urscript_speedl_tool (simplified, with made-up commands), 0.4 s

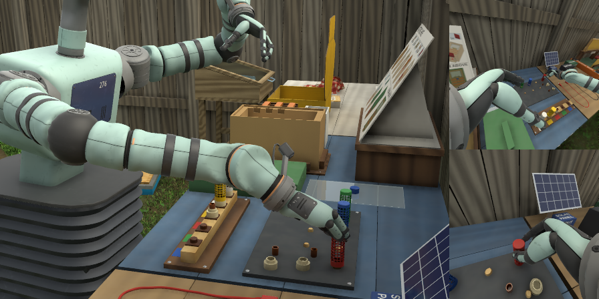R 194 427 917, 55 74 39, 58 0 -81, 10, tips 13 23 104, 13 54 105, 5 37 60. L 44 166 1340, -37 62 -69, -92 -13 38, 81, tips 13 10 103, 18 -89 104, 3 -89 105. Base. Camera 1351, 0 29 96, 100 0 0

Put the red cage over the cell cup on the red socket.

right: speedl(in_tool([0.006, -0.162, -0.083, 0.07, 0.00, -0.08]), a=5)
right: rq_move(255)
right: set_thumb([0.000, 0.005, 0.002])
right: set_index([0.000, 0.000, 0.000])
right: set_middle([0.000, 0.000, -0.008])
left: speedl(in_tool([0.000, 0.001, 0.000, 0.00, 0.00, 0.00]), a=5)
left: rq_move(0)
left: set_thumb([0.000, 0.000, 0.000])
left: set_index([0.000, 0.000, 0.000])
left: set_middle([0.000, 0.000, 0.000])
set_base([0.000, 0.000, 0.000])
